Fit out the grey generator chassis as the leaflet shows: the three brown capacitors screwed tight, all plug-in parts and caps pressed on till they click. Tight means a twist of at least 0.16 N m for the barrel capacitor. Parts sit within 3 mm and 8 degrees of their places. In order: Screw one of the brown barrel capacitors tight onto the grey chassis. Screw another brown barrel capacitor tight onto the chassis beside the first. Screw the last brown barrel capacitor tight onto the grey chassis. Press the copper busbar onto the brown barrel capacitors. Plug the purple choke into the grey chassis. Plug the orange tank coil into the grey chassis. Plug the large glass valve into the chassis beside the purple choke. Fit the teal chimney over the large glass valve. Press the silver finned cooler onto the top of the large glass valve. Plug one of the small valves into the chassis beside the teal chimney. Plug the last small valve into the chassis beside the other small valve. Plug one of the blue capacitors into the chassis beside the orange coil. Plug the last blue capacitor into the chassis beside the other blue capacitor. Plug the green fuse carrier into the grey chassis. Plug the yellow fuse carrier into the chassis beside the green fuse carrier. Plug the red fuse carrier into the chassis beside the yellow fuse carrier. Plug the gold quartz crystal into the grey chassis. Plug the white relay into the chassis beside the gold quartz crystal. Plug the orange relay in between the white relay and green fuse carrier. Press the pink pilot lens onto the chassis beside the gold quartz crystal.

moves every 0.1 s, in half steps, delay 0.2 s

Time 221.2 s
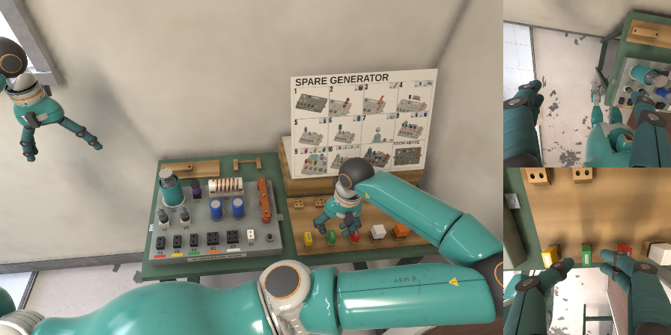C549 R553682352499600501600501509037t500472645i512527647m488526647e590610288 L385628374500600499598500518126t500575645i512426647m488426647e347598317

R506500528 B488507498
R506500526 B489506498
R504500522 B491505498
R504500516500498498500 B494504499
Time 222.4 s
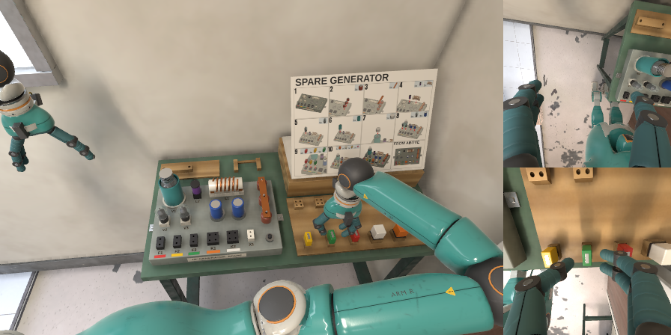C549 R553682352500600501600500509037t500472645i512527647m488526647e588612287 L384628367500600499598500518126t500575645i512426647m488426647e345598310

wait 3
R500514500t500504500i500495500m500495500
R500528500
R498528500t500504500
R498518500t500507498i500494498m500494498
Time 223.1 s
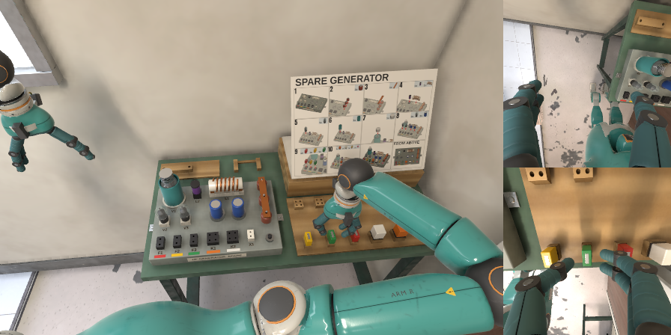C549 R553684352500600501600500509033t500474645i512525647m488524647e588612288 L384628367500600499598500518126t500575645i512426647m488426647e345598310

R500508500t500502500i500499500m500499500
Rt500507498i500494498m500494498
Rt500498501i500502501m500502501
Ri500502501
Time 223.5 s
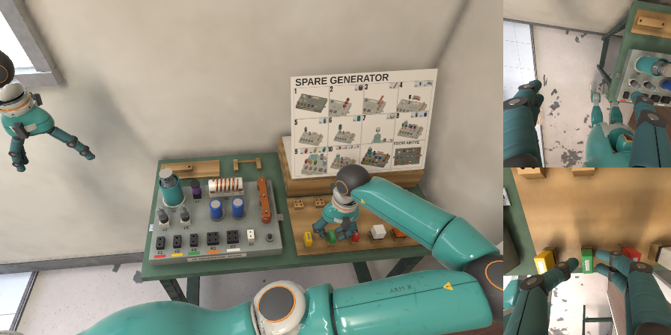C549 R553687352500600501600500509024t500479644i512520646m488520646e588612288 L384628367500600499598500518126t500575645i512426647m488426647e345598310

Rt500501501i500499501m500498501
Rt500509500i500491500m500496500
Rt500509500i500495500m500495500
Rt500504500i500495500m500495500
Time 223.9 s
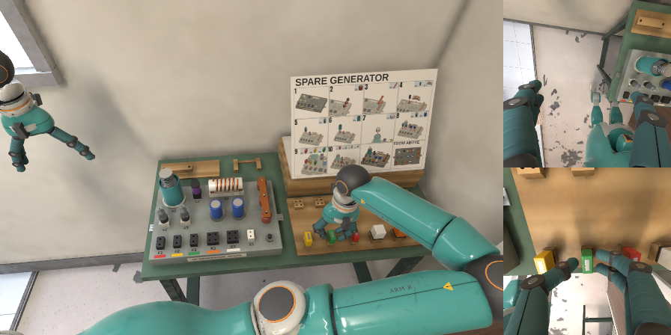C549 R553687352500600501600500509022t500480645i512519646m488519647e588612288 L384628367500600499598500518126t500575645i512426647m488426647e345598310

Rt500498500i500501500m500495500
Rt500511495i500490496m500491496
Rt500524487i500481491m500483492
Rt500533480i500475488m500477488
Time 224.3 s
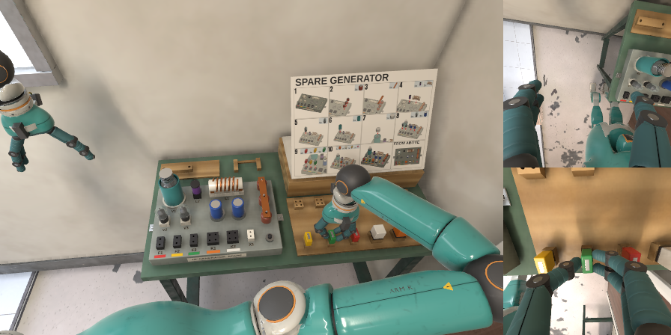C549 R553687352500600501600500509012t500485645i512515646m488514647e588612288 L384628367500600499598500518126t500575645i512426647m488426647e345598310

R500498500t500531481
R500484500t500530482i500475488
R498464500
R484450500500500498500
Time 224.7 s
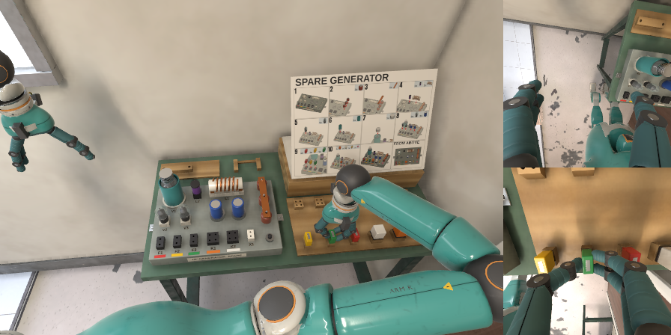C549 R553687352500600501600500509009t500487644i512514646m488514646e588612288 L384628367500600499598500518126t500575645i512426647m488426647e345598310

R464444498
R436446498
R412452496
R392470496
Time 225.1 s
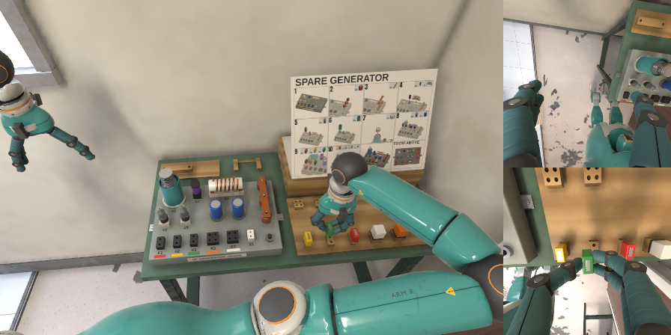C549 R545674352500600501600499509009t500487644i512514646m488514646e588612291 L384628367500600499598500518126t500575645i512426647m488426647e345598310

R376486496
R370494494
R370496494e446532644
R370496494
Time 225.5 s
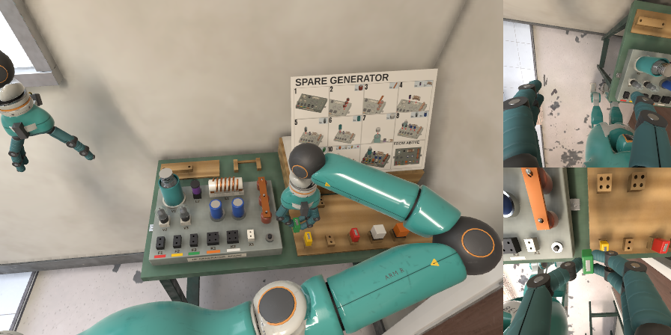C549 R523670351501600501600499509009t500487644i512514646m488514646e586616307 L384628367500600499598500518126t500575645i512426647m488426647e345598310

R368498494
R370500494
R376500494e384508600
R384500494e386496576
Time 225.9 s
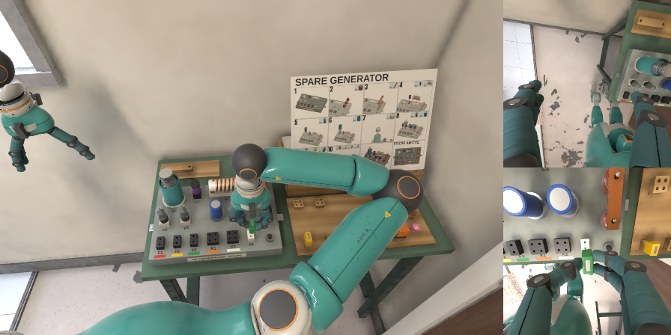C549 R494669349500600500600499509009t500487644i512514646m488514646e570622339 L384628367500600499598500518126t500575645i512426647m488426647e345598310

R396500492
R410500494
R424504496
R442512496
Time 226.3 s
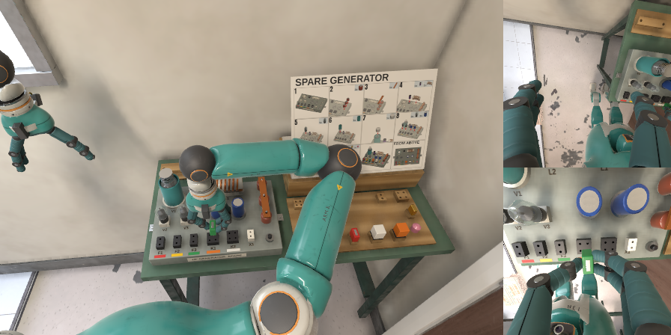C549 R468669348500600500600500509009t500487644i512514646m488514646e540623359 L384628367500600499598500518126t500575645i512426647m488426647e345598310

R458520498
R478524498500500502500
R494522500
R500514500
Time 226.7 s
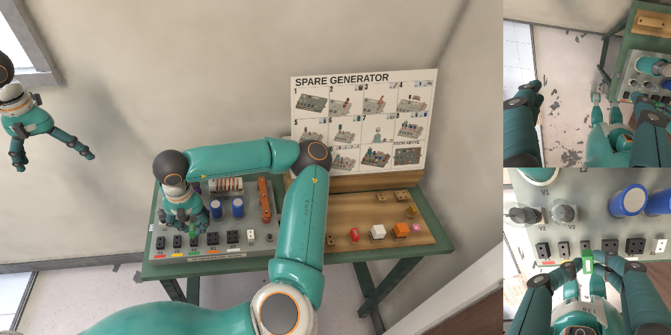C549 R458673348500600499600500509009t500487644i512514646m488514646e530625363 L384628367500600499598500518126t500575645i512426647m488426647e345598310

hold
R500500500
Rt500529483m500476488
hold
hold
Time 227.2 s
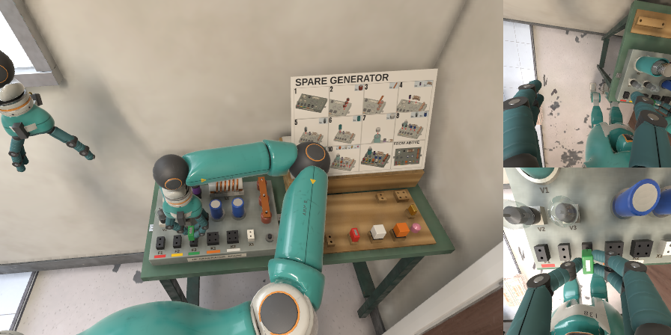C549 R458675348500600500600500509009t500487644i512514646m488514646e530626363 L384628367500600499598500518126t500575645i512426647m488426647e345598310

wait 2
R500502500500500498500
R498504502502502492500
R498508502502502492500
R498510500
R500510500
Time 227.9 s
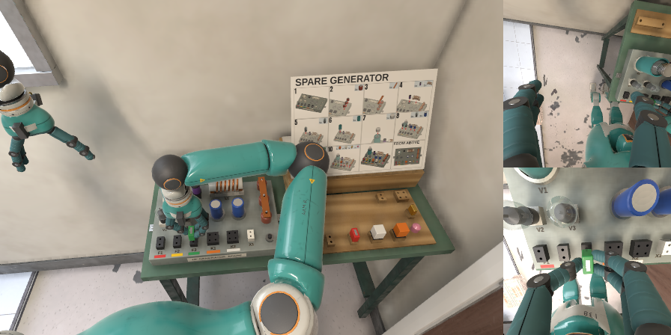C549 R458675348503600500600497508009t500487644i512514646m488514646e528626363 L384628367500600499598500518126t500575645i512426647m488426647e345598310

R500512500
R500512500
R500514500
R500516500
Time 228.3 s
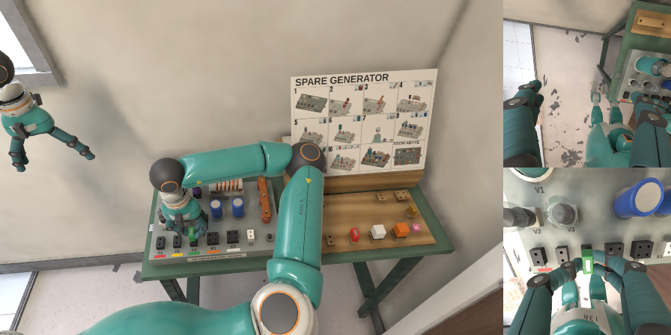C549 R458677348504600500600496508009t500487644i512514646m488514646e528627363 L384628367500600499598500518126t500575645i512426647m488426647e345598310

R500516500
R500518500
R500522500
R500524500
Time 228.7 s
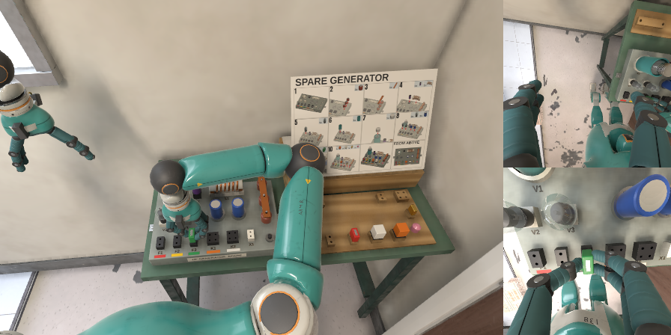C549 R458679348503600501600496508009t500488644i512514646m488514646e528628364 L384628367500600499598500518126t500575645i512426647m488426647e345598310

R500522500
R500524500
R500500502500500500500
R500500500
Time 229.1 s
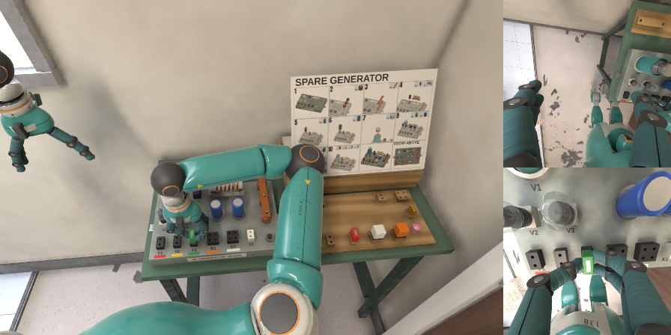C549 R458680348503600501600497508009t500488643i512514646m488514645e528629364 L384628367500600499598500518126t500575645i512426647m488426647e345598310

hold
hold
hold
hold
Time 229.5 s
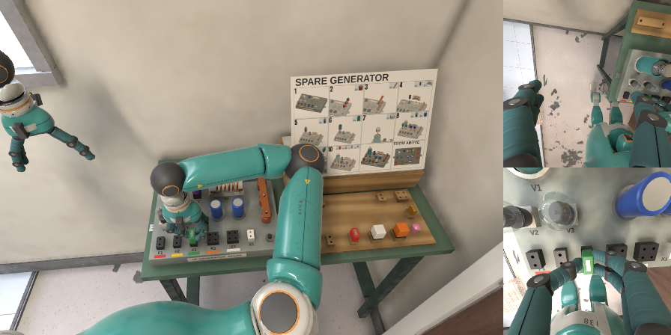C549 R458680348504600501600496508009t500488644i512514646m488514646e527628364 L384628367500600499598500518126t500575645i512426647m488426647e345598310

R500502500498498498500t500527484i500477489m500478490
Rt500513494i500489496m500490496
R500500500500500500500t500499500i500500501m500501500
R500496500t500498500i500501500m500502500
R500482500t500497500i500502500m500502500
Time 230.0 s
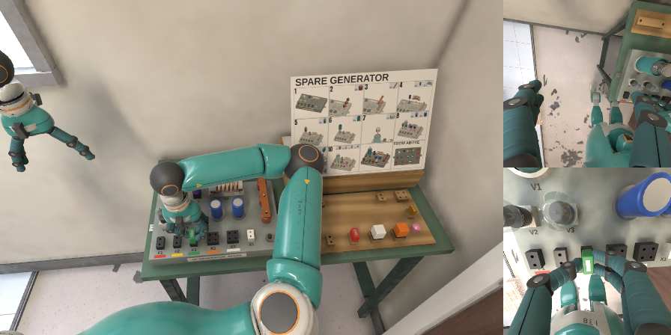C549 R458680348504600500600496509010t500488644i512514646m488514646e527629364 L384628367500600499598500518126t500575645i512426647m488426647e345598310

R502466500t500497500i500503499m500503500
R512452500t500497500i500504500m500503500
R528448500t500496500m500503500
R558464504t500496501i500503500
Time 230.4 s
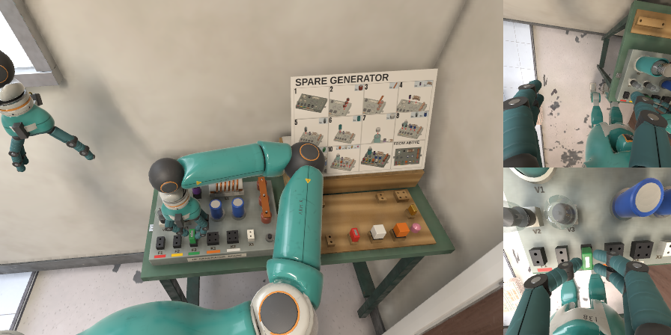C549 R458676348504600501600496509016t500484644i512517646m488517646e527626363 L384628367500600499598500518126t500575645i512426647m488426647e345598310

R588488504i500502500m500502500
R612506506498500502500t500497501
R622512506e636502432
R626516504
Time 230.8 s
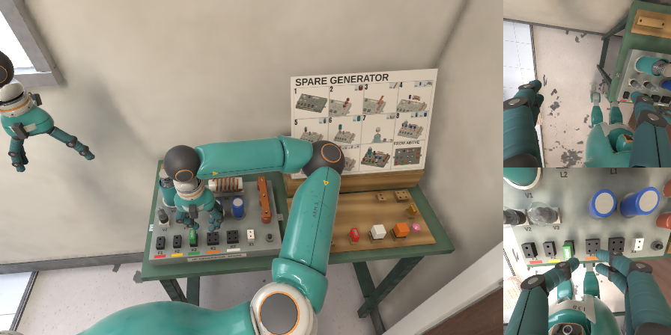C549 R470669348504600501600496508024t500479645i512521646m488520646e540623359 L384628367500600499598500518126t500575645i512426647m488426647e345598310

R624516504500500500500
R622516504498500502500
R618514504
R610514504
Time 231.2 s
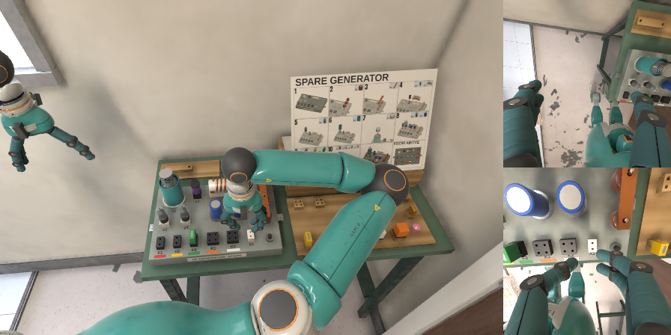C549 R497672349502600501600498509026t500478645i512521646m488521646e569623341 L384628367500600499598500518126t500575645i512426647m488426647e344598310

R598512504500498500500
R584512504
R572514504500500500500
R558518502e510488444
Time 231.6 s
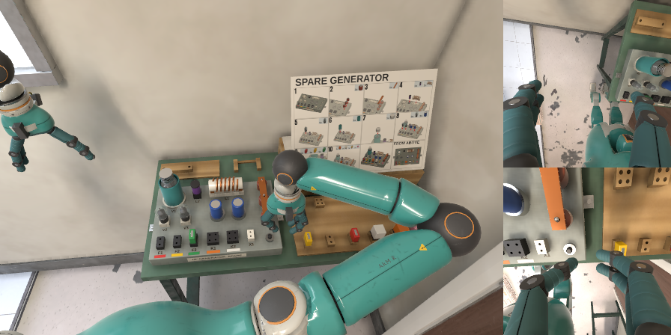C549 R523675350501600500600499509026t500478645i512521646m488521646e586616308 L384628367500600499598500518126t500575645i512426647m488426647e344598310

R544522502
R530522502500500500500
R520518500
R510508500
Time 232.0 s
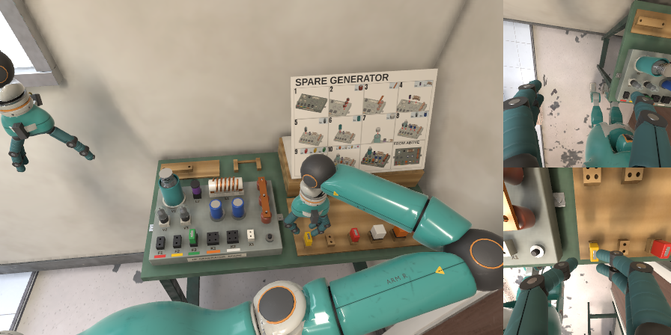C549 R535679351501600500600499509026t500478645i512521646m488521646e587614299 L384628367500600499598500518126t500575645i512426647m488426647e344598310

R502502500
hold
hold
hold
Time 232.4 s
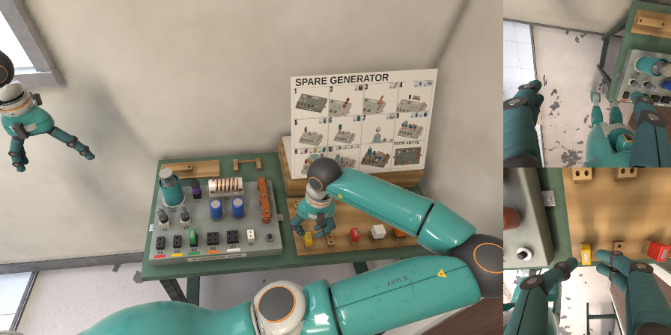C549 R537681351501600500600499509026t500478645i512521646m488521646e587613298 L384628367500600499598500518126t500575645i512426647m488426647e345598310

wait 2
R500518498500502502500
R498532498502504502500
R500530498
R500522500
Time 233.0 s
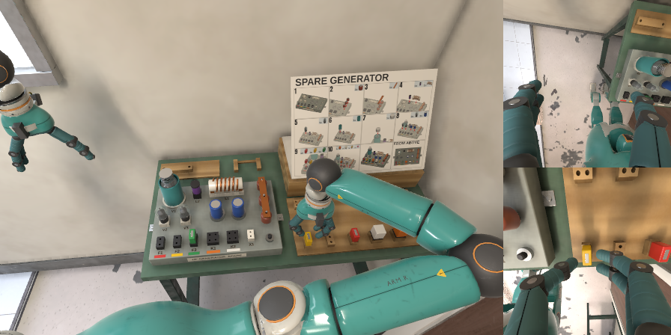C549 R537684350500600500600500508026t500478645i512521646m488521646e587613298 L384628367500600499598500518126t500575645i512426647m488426647e345598310

R500512500
hold
hold
Rt500504500i500497500m500497500
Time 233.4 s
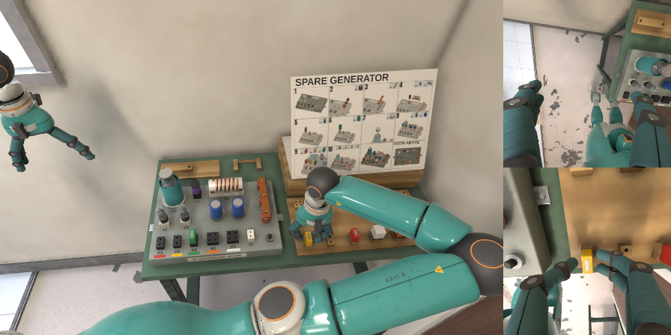C549 R537687350500600501600500507026t500478645i512521646m488521646e587613298 L384628367500600499598500518126t500575645i512426647m488426647e345598310

Rt500510500i500490500m500490500
Rt500508498i500494499m500495499
Rt500502500i500498500m500499500
Rt500503499i500498499m500498499
Rt500515494i500487496m500487496
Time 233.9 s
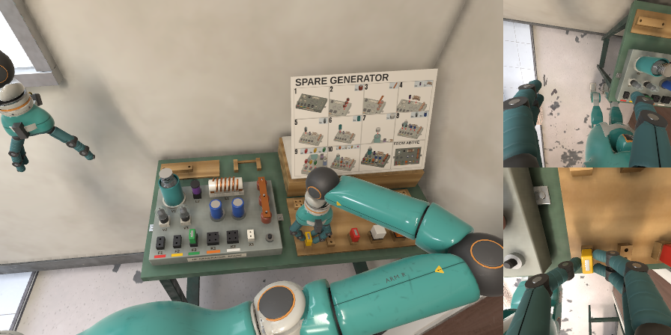C549 R537687350500600501600500507014t500485645i512515646m488516646e587613298 L384628367500600499598500518126t500575645i512426647m488426647e345598310

Rt500527486i500478491m500478491
Rt500530482i500475488m500475489
R500498500t500530482
R500484500
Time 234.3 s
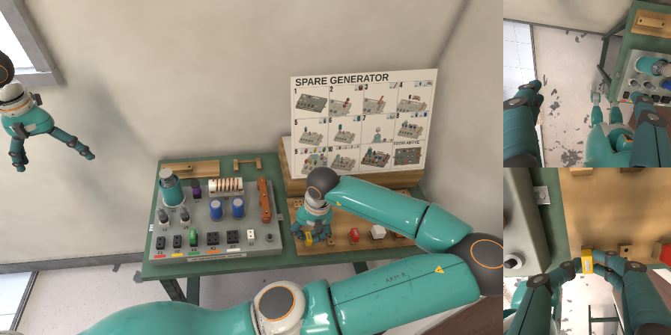C549 R537687350500600501600500507010t500487644i512514646m488514645e587613298 L384628367500600499598500518126t500575645i512426647m488426647e345598310

R498466500i500475488m500476488
R482452498
R462446498
R436450498
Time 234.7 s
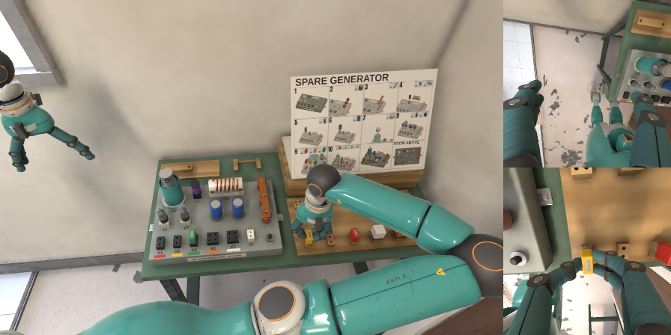C549 R536682350500600501600500507009t500487644i512514646m488514646e587613298 L384628367500600499598500518126t500575645i512426647m488426647e345598310

R414456498
R394460498
R382462496e442532642
R374470496500498500500e420522644
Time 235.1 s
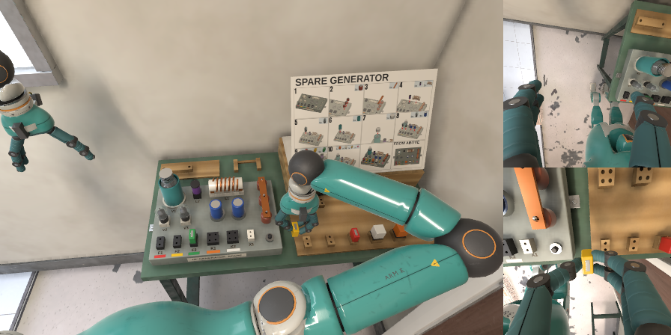C549 R520672350500600501600500507009t500487644i512513646m488514646e583618317 L384628367500600499598500518126t500575645i512426647m488426647e345598310

R372480494
R372484494
R372484494
R374486494
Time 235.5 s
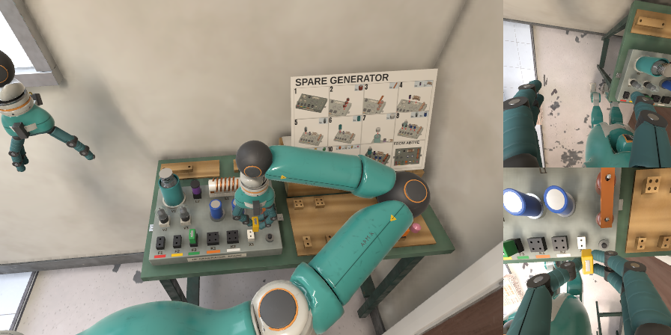C549 R493666349500600501600500508009t500487644i512513646m488514646e562622346 L384628367500600499598500518126t500575645i512426647m488426647e345598310

R378486492e374486558
R388490492e386486540
R400498494500498502500e400490526
R422518496
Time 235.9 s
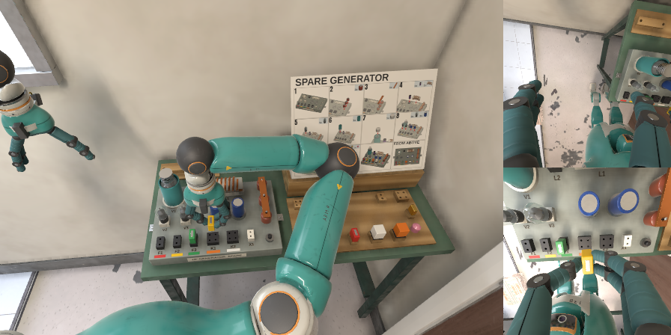C549 R469663348500600500600500508009t500487644i512513646m488514646e540621359 L384628367500600499598500518126t500575645i512426647m488426647e345598310

R444538498
R464546498
R476544498
R486534500
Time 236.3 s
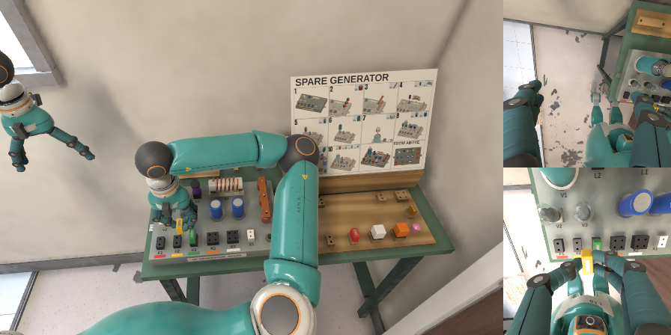C549 R451666347500600500600500509009t500487644i512513646m488514646e522621363 L384628367500600499598500518126t500575645i512426647m488426647e345598310

R490524500
R494512498
R498504500
hold
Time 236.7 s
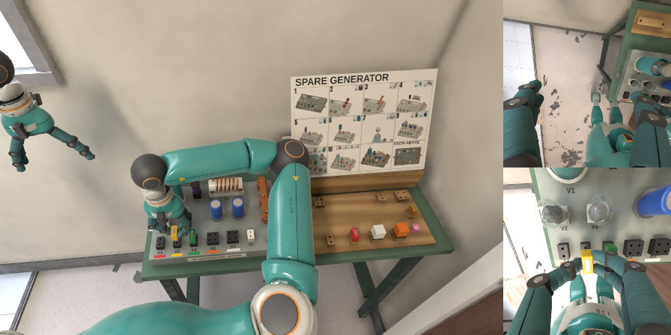C549 R447674347500600500600500509009t500487644i512513646m488514646e518626365 L384628367500600499598500518126t500575645i512426647m488426647e345598310

hold
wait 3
R500502500500500498500
R498506500502502494500
R496510500502502492500
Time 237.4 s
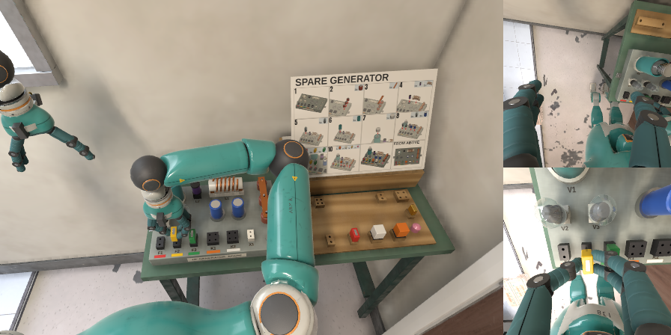C549 R447675347500600500600500509009t500487644i512513646m488514646e518626365 L384628367500600499598500518126t500575645i512426647m488426647e345598310

R498510500t500529483m500475487
R500510500
R500512500
R500512500
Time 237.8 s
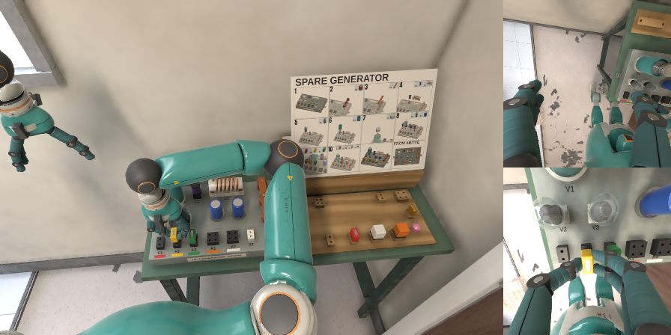C549 R446676347504600501600496508009t500487644i512513646m488514646e516626365 L384628367500600499598500518126t500575645i512426647m488426647e345598310

R500512500
R500516500
R500516500
R500518500
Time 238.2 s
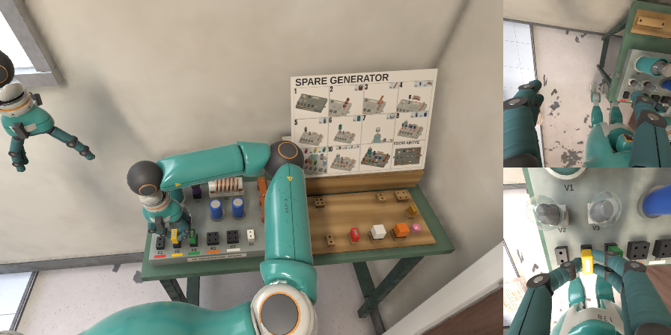C549 R447678347503600501600496508009t500487644i512513646m488514645e516628365 L384628367500600499598500518126t500575645i512426647m488426647e345598310

R500520500
R500524500
R500522500
R500522500t500529482m500476489
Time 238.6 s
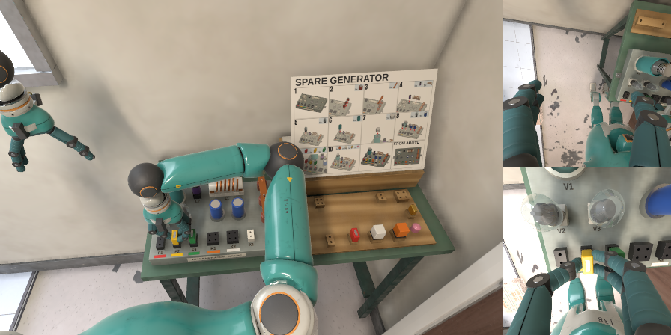C549 R447680347503600501600497508009t500487644i512514646m488514645e516629365 L384628367500600499598500518126t500575645i512426647m488426647e345598310

R500522500
hold
R500500500
hold
hold
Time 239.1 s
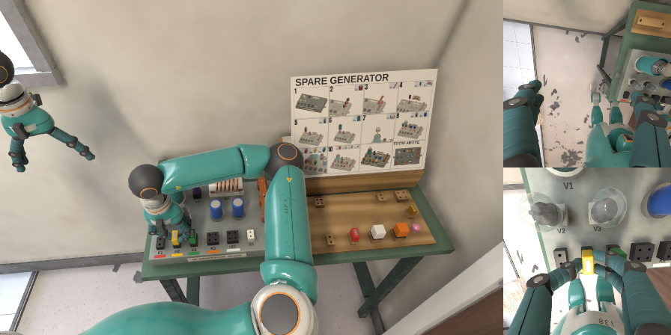C549 R446680347503600501600497508009t500488643i512514646m488514645e516629365 L384628367500600499598500518126t500575645i512426647m488426647e345598310

hold
hold
hold
Rt500515493i500487495m500487495
